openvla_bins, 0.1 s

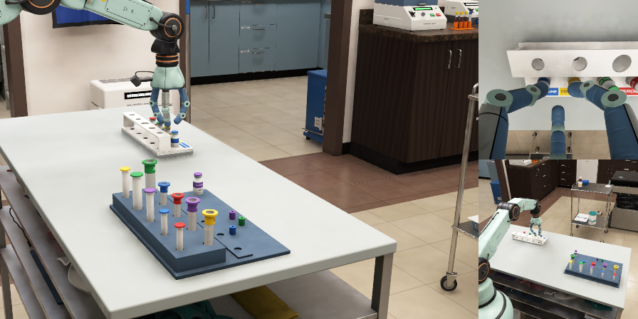R -192 -108 1795, -1 95 31, 4 -31 95, 29, tips 0 -23 146, 19 11 146, -20 11 147. Base. Camera 540, 2 -95 -31

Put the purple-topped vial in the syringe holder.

133 133 111 128 129 128 54 128 128 128 128 128 128 128 128 128 128 128 128
